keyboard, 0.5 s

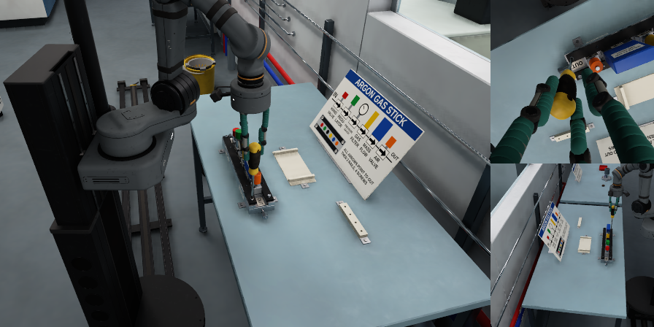R 15 627 918, 1 100 0, -55 1 84, 37. Base. Camera 846, 0 59 81, 100 0 0

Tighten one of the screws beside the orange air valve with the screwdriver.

> d3 w3 e63 x9
